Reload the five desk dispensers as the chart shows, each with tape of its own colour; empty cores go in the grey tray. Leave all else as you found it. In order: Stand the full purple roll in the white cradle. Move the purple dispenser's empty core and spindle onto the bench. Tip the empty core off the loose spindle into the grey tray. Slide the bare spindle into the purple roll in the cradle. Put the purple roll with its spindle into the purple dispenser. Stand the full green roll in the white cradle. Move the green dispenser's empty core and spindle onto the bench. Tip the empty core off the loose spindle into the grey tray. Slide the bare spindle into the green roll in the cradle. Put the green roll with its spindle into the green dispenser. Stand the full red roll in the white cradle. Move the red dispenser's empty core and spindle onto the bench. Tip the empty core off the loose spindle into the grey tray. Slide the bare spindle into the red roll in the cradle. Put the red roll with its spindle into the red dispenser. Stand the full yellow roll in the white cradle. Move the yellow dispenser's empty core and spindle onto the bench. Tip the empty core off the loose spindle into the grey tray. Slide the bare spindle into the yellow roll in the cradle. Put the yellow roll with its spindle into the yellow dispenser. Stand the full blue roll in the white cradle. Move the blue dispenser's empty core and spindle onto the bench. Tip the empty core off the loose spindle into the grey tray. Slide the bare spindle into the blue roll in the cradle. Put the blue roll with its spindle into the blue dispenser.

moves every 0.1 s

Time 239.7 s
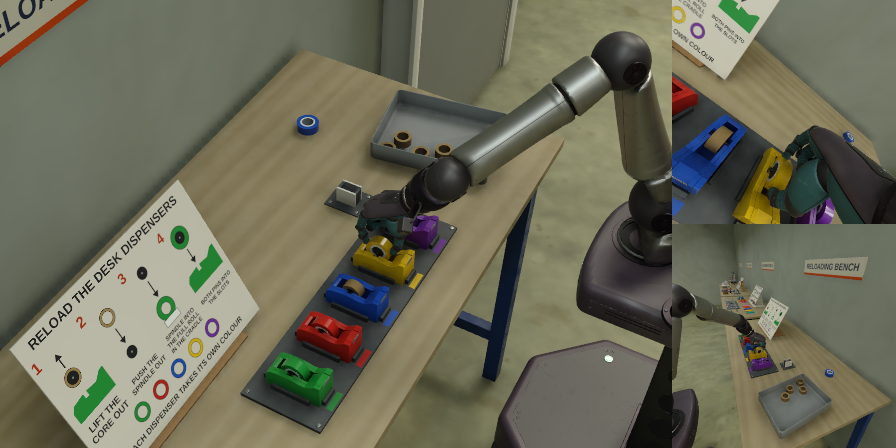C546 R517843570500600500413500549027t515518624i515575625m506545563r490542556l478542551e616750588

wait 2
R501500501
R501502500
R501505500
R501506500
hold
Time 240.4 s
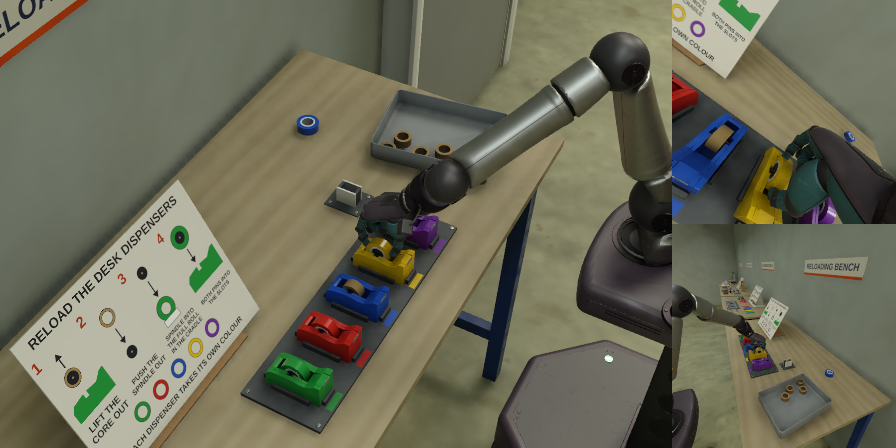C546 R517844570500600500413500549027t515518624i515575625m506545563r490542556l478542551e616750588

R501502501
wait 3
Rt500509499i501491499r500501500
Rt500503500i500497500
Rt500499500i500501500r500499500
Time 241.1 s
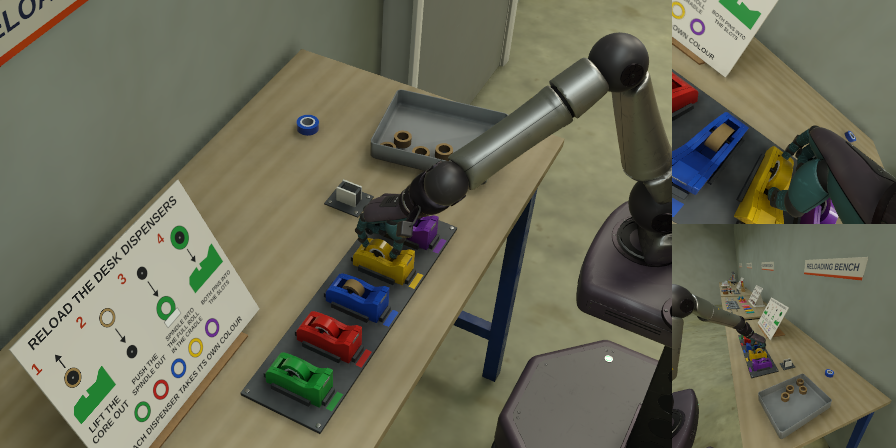C546 R517845570500600500413500549028t515518624i515575625m506545563r490543556l478542551e615751588

Rt500497500i500503500r500499500
Rt500497500i500503500
hold
Ri500502500m500499504r500500503l500499503
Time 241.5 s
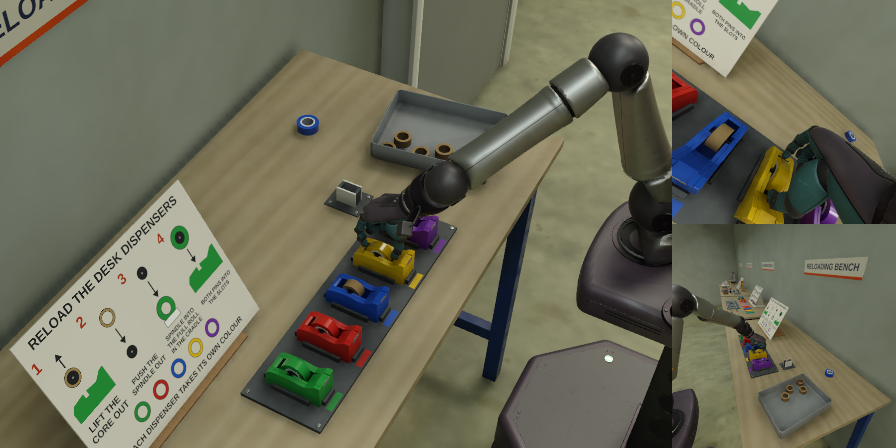C546 R517845570500600500413500549032t514514624i514578626m506545563r490542556l478542551e615751588

Rm500499506r500500504l500498504
hold
Rr500500502l501499502
R502499500r500499501
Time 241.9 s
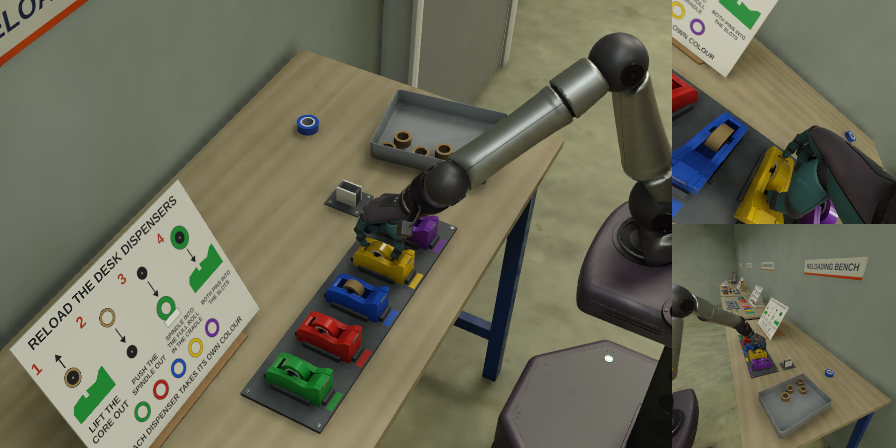C546 R517845570500600500413500549033t514514624i514580626m506544568r490542560l478540555e615751588

Rr500499501e499500504
hold
hold
hold
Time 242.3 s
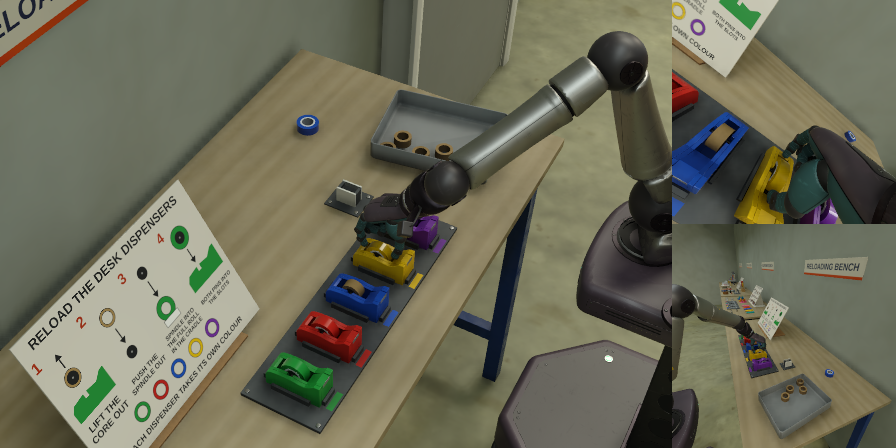C546 R517845570500600500413500549033t514514624i514580626m506544568r490541561l479540555e615751589

R501483501
R499470505t501494500i501506500m500499502r500500501l500500501
R493467522503498499500t501493500m500499504r500500502l500500502
R487477541506495498500m500500504l501499502
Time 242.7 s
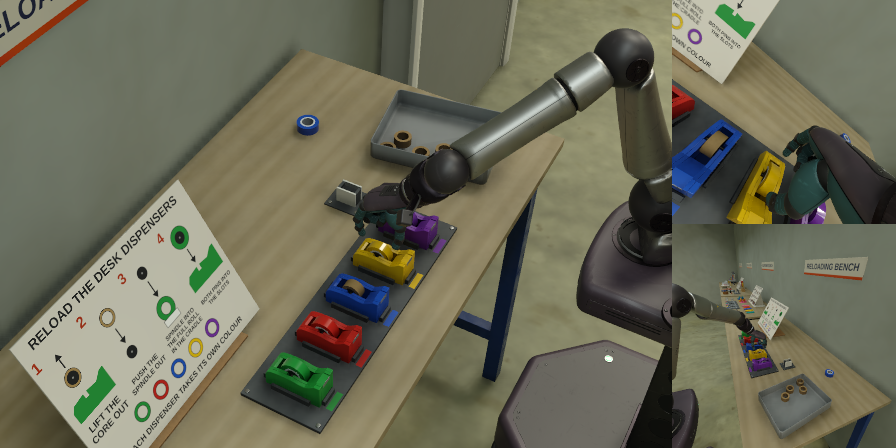C546 R517838572500600501412500548039t515510624i515584626m506543570r490541562l478540556e618749590

R481489557509494497500t500497500i500502500m500500503r500500502l501499502
R478495563510493497500m500500502r500500502l500500502
R478498565511493497500r500500502
R478499565511493497500m500500501r500500502
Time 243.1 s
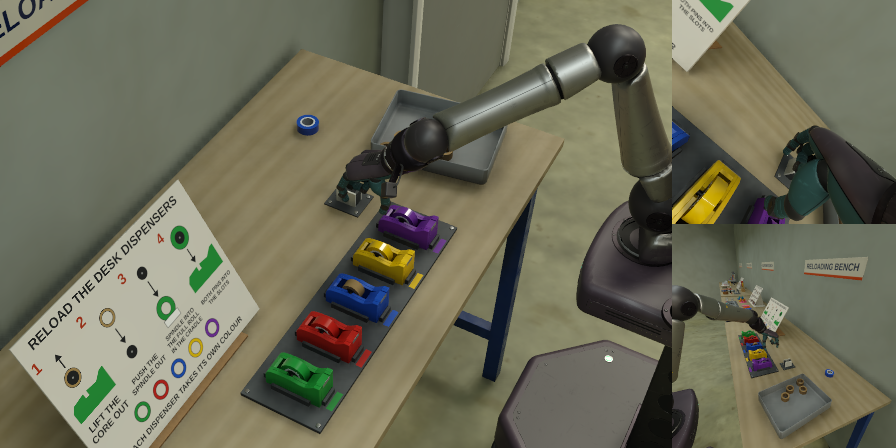C546 R509835593504599512409498541043t515507624i515586626m506543574r490541565l478539559e615751595

R478499565511493497500
R478500565511493497500l501500501
R478500565511493497500
R479500565510493498500e482516525
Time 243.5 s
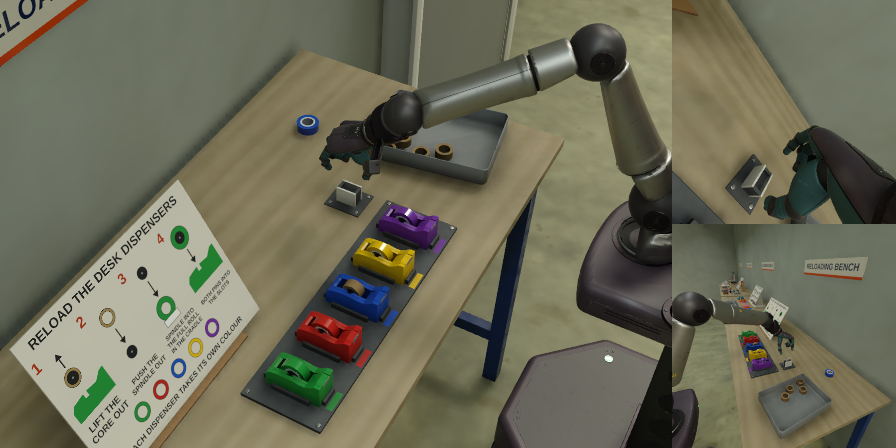C546 R502835613506597524406498534043t515507624i515586626m506543574r490541566l479539559e609755602

R479499565510493498500e482518527
R479500565511493498500
R478501564511493497500
R479504564511493497500
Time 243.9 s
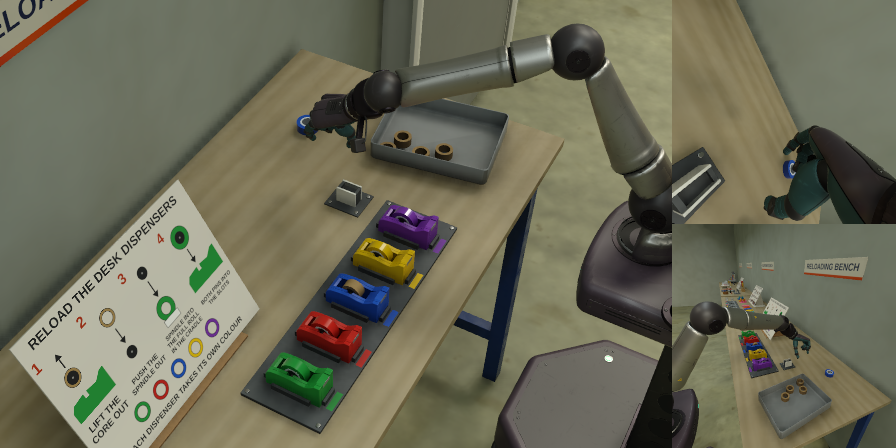C546 R494835637507593536403497525043t515507624i515586626m506543574r490541566l479539560e602762611

R479508564511493497500
R480513563511493497500
R480517560511493498500
R482519556510493498500
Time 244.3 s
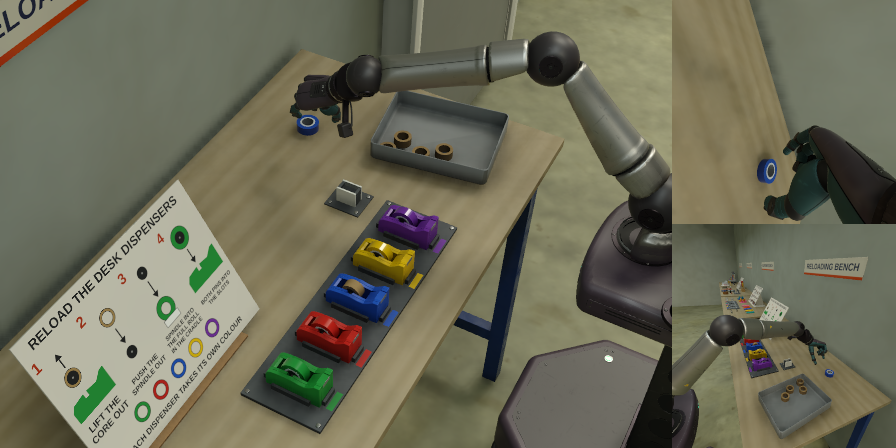C546 R486839662507586550401499516043t515507624i515586626m506543574r490541566l479539560e595773619

R486520545508495499500
R490520532506496499500
R495520516
R499517507
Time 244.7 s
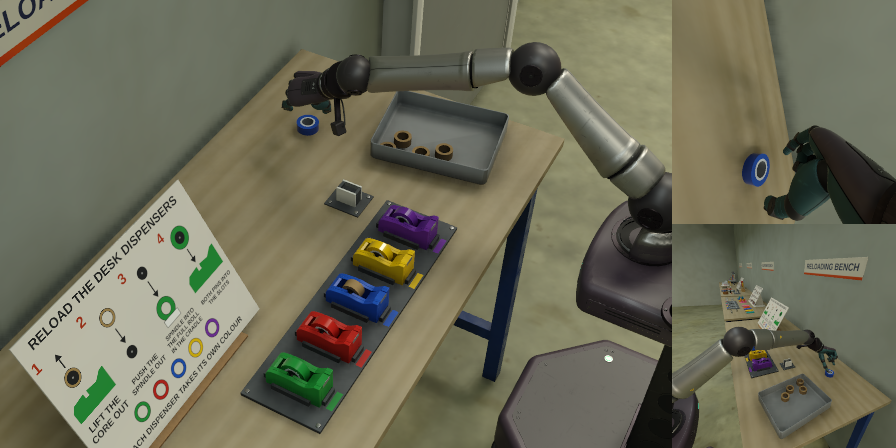C546 R481847675506582557401500510043t515507624i515586626m506543574r490541566l479539560e590782624

R501511502
hold
hold
hold
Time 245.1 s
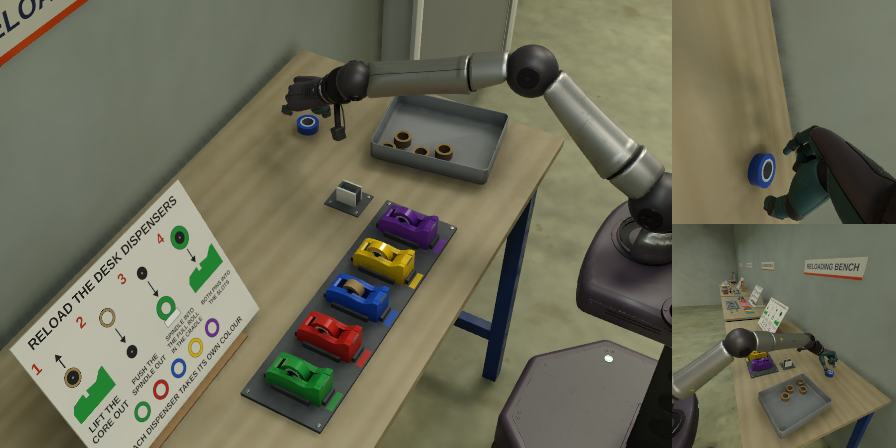C546 R481849676506582557401500510043t515507624i515586626m506543574r490541566l479539560e589782624

hold
R501506498
R501512496t500504500i500496500
R501517496l500500499
R501516498t500504500l500500499e497507502
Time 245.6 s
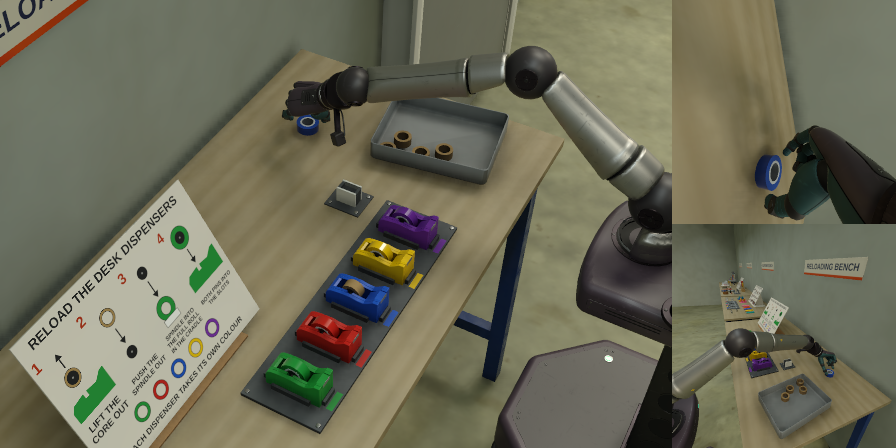C546 R481853675506582557401500510039t515509624i515583626m506543574r490541566l479539560e588783624

R502512500t500505500i500496500
R502509500t500499500i500500499l500500501
Rt500499500i500501500l500500501
R501502500t500499500
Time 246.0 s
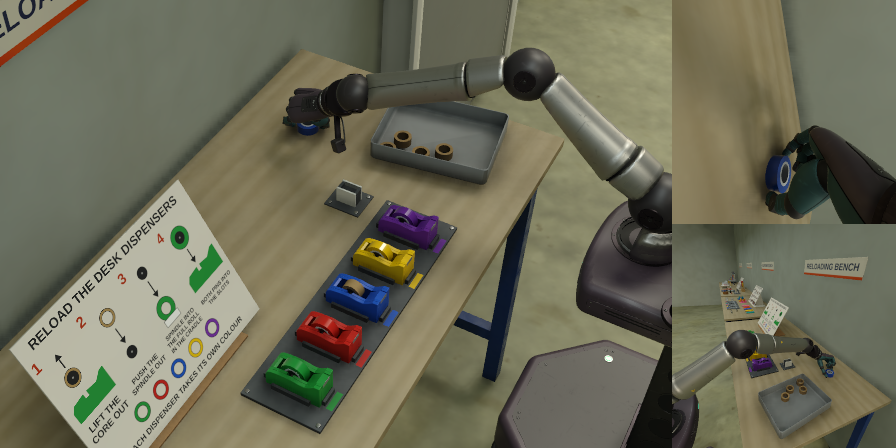C546 R481857674506582557401500510036t515511624i515582625m506543574r490541566l479539560e588784624

hold
Rt500505500i500495500
hold
Rt500505500i500495500
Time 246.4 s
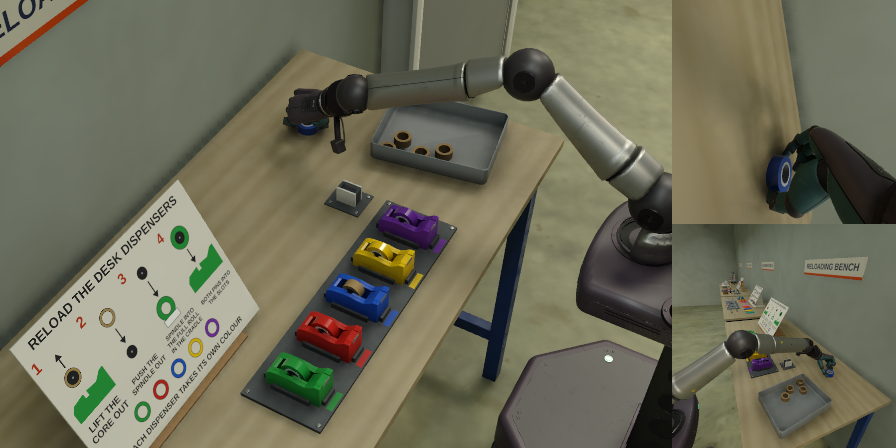C546 R481857675506582557401500510032t515514624i515579625m506543574r490541566l479539560e588785624

Rt500504500i500495500
Rt500504500i500495500
Rt501500500i500498500
Rt501506499i501494499m500500499r500500499l500500499
Rt501511498i501489498m500500497r500500497l501500497
Rt501515498i501486498
Rm500500497r500500497
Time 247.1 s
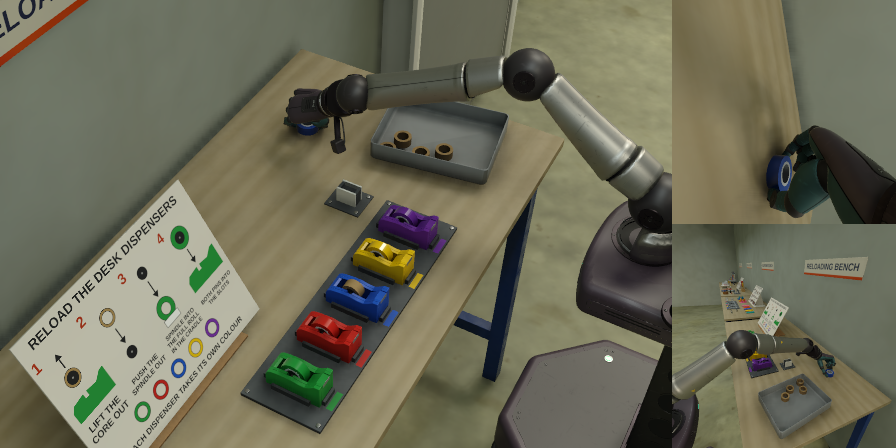C546 R481857675506582557401500510028t515516624i515576625m506543572r490541564l479539558e588785624

Rt501515498i502485498m500500497r500500497l501500497
Ri502485497m500500497
Rm500500497r500500497
Rm500500497r500500497l500500498
R502497499
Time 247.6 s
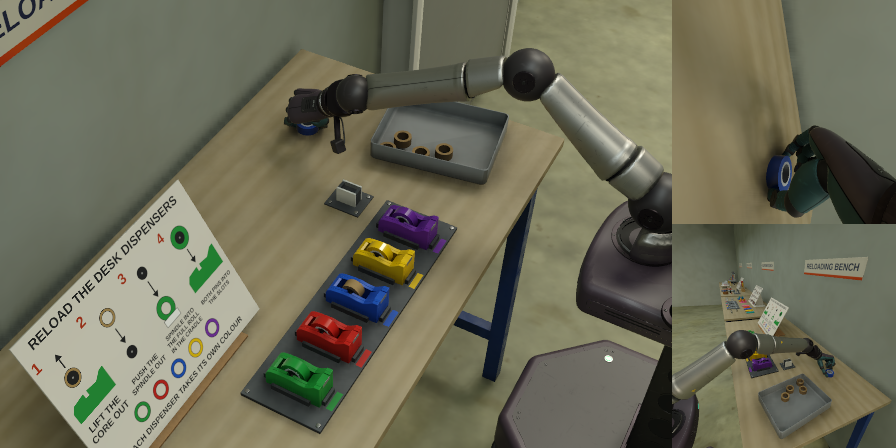C546 R481857675506582557401500510028t515517624i515575625m506544567r490540559l479539554e588785624

R503487497498500501500m500500497r500501497l500501498
R504475494494501502500
R507468489489503504500
R509468483484505505500m500501498r499501499l500501499
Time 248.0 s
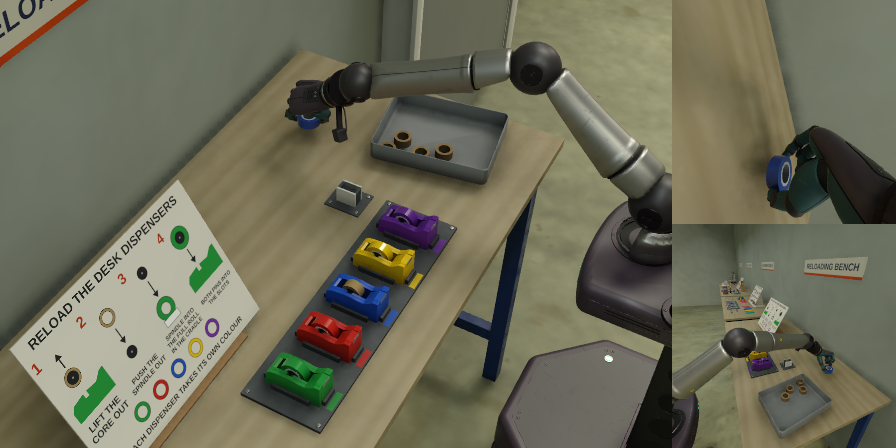C546 R482850672505586550401498512028t515517624i515575625m506544564r490541557l479540552e591781625

R511471479480505506500
R511472478479505507500
R512473478478505507500r500501499l500501499
R513475477478506507500
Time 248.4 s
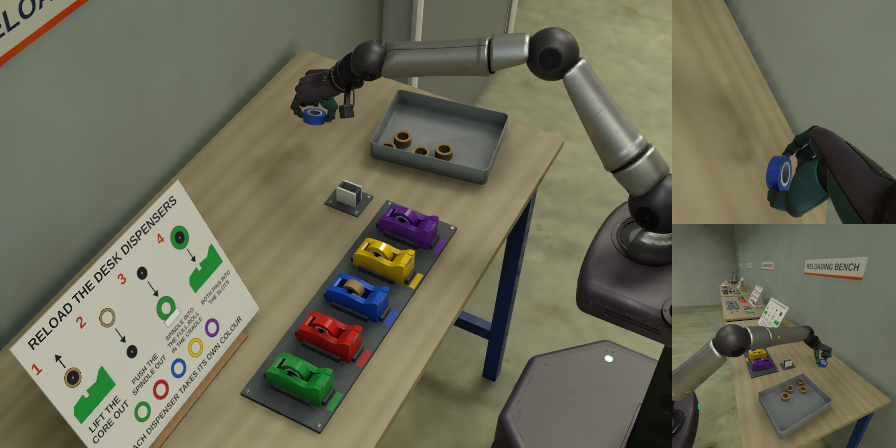C546 R486841663499596527402494520028t515517624i515575625m506545563r490542556l478542551e598775628

R513479475479506506500
R514483474479506506500
R514489472479505506500
R515492472478505507500
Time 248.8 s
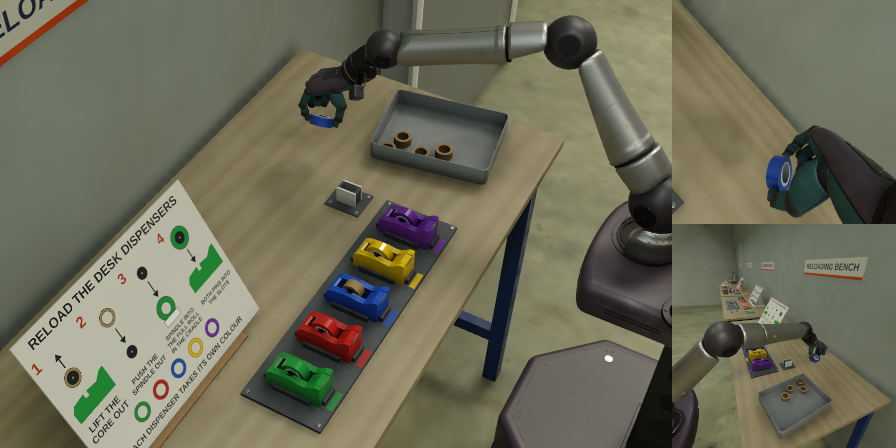C546 R490836653493600502404492528028t515517624i515575625m506545563r490542556l478542551e606771630

R515497470478505507500e523492512
R516498470479506507500e523493512
R516500469479506507500e522494511
R516500469479505507500
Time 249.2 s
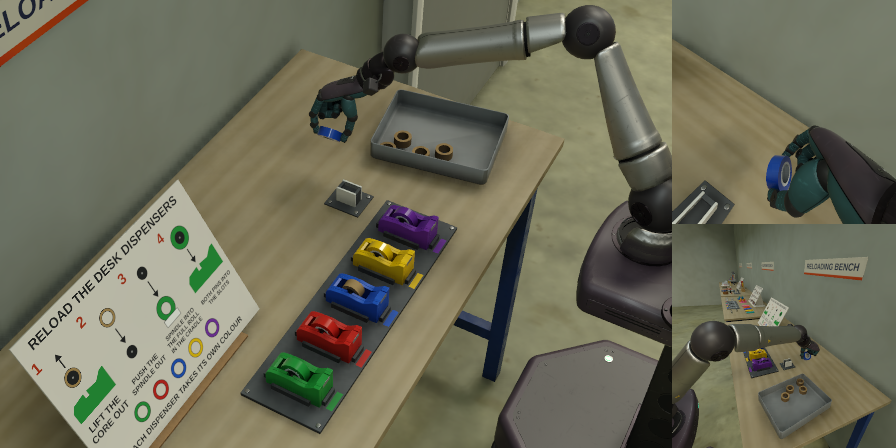C546 R495835641483596478407492537028t515517624i515575625m506545563r490542556l478542551e614767634

R516501468479505506500
R516501468479505506500
R516500468478505506500
R516501468478505507500
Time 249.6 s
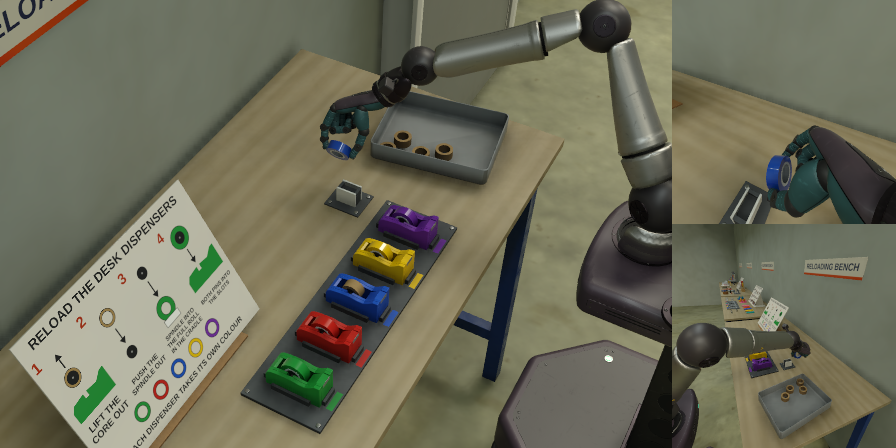C546 R499835630475588459410495543028t515517624i515575625m506545563r490542556l478542551e622766637

R515501470479505507500
R514503472482505506500
R511508478486504505500
R508514485490503503500
